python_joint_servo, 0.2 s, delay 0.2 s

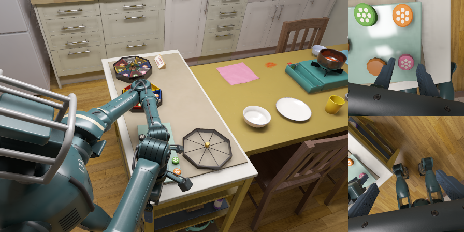R joints 125 11 -87 92 -55 98 -96, 352 21 254, 0 0 -100, 0 -100 0, 110. L joints 81 69 -74 137 93 -97 72, 308 242 50, 0 -1 -100, 6 -100 1, 42. Torso joints 259. Base. Camera 438 -337 937, -10 71 -70, 98 18 5
right.servo_j([2.178, 0.200, -1.526, 1.603, -0.966, 1.703, -1.683])
right.gripper.move(0.110)
left.servo_j([1.412, 1.207, -1.299, 2.397, 1.626, -1.688, 1.249])
left.gripper.move(0.042)
torso.move(0.259)
base.move(0.000, 0.000, 0.000)

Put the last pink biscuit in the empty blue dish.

left.servo_j([1.396, 1.208, -1.310, 2.398, 1.602, -1.674, 1.247])
